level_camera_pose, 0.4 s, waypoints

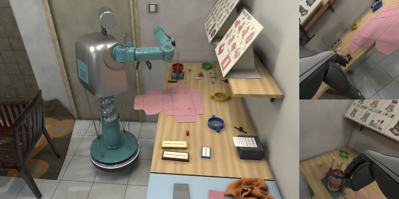R 131 694 1925, -6 93 36, 97 -3 23, 14, tips 15 30 124, 21 59 125, 5 60 125. L -94 853 1877, 4 100 0, -99 4 12, 96, tips 15 12 123, 21 -106 124, 4 -106 125. Base. Camera 988, -2 53 85, 100 5 0
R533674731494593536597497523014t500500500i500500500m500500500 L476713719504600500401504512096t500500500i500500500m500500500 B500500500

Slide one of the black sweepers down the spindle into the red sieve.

R547675742509593535598497482000t501510497i500494498m499497499
